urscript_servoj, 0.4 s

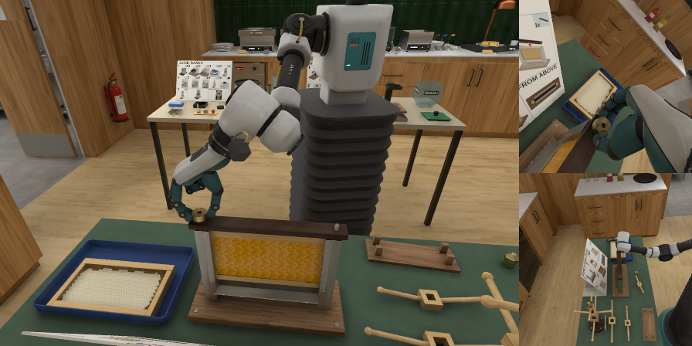R joints 50 16 63 -27 -105 72, 552 -474 252, 0 0 -100, -4 -100 0, 27, tips 15 26 124, 24 68 125, 7 69 125, -9 41 57, -22 42 51. Torso joints 414. Base. Camera 1013 -395 599, -86 7 -50, 9 100 -2
servoj([0.8709, 0.2834, 1.0971, -0.4690, -1.8325, 1.2484])
rq_move(183)
set_thumb([0.015, 0.026, 0.124])
set_index([0.024, 0.068, 0.125])
set_middle([0.007, 0.069, 0.125])
set_ring([-0.009, 0.041, 0.057])
set_little([-0.022, 0.042, 0.051])
set_torso([0.414])
set_base([0.000, 0.000, 0.0000])

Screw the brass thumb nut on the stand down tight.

servoj([0.6344, 0.4808, 1.5145, 0.0679, -1.6197, 0.5590])
rq_move(150)
set_thumb([0.015, 0.019, 0.124])
set_index([0.024, 0.074, 0.125])
set_middle([0.007, 0.074, 0.125])
set_ring([-0.009, 0.040, 0.063])
set_little([-0.022, 0.039, 0.055])
set_base([0.000, 0.000, 0.0001])
